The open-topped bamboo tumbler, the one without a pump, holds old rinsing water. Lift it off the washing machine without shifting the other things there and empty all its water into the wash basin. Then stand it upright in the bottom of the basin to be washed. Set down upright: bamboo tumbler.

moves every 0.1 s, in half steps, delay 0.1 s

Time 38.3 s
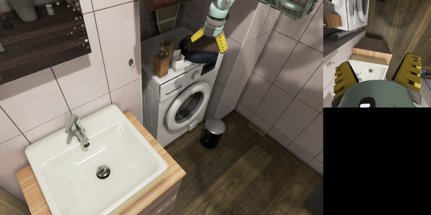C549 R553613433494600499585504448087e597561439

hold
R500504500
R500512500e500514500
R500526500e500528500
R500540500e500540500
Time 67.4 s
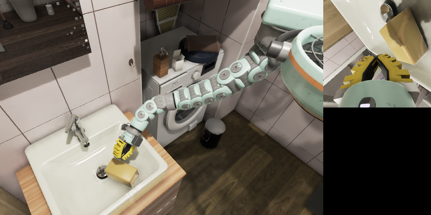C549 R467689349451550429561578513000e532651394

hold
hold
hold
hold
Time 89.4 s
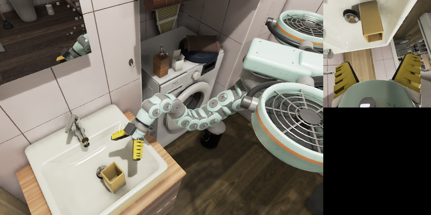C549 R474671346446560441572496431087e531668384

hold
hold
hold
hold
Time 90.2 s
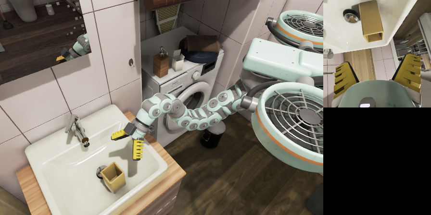C549 R474671346446560441572496431087e531668384

hold
hold
hold
hold
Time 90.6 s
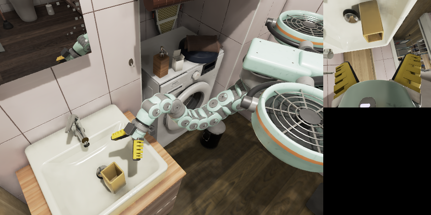C549 R474671346446560441572496431087e531668384

done
